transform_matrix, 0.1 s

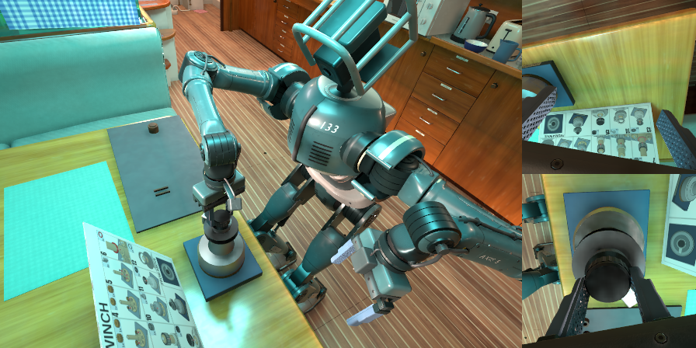R 428 53 210, 0 0 -100, 99 11 0, 45. L 316 358 254, 29 -17 -94, 50 86 -1, 110. Base. Camera 630 450 772, -45 -57 -68, -83 55 9
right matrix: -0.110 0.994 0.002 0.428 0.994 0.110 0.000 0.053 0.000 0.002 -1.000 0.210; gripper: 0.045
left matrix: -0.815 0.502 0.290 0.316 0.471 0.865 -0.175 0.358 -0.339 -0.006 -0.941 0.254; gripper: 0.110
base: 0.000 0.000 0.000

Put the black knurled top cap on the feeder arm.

right matrix: 0.295 0.955 0.005 0.430 0.955 -0.295 0.008 0.055 0.009 0.002 -1.000 0.209; gripper: 0.035
left matrix: -0.815 0.502 0.289 0.317 0.471 0.865 -0.175 0.358 -0.338 -0.007 -0.941 0.254
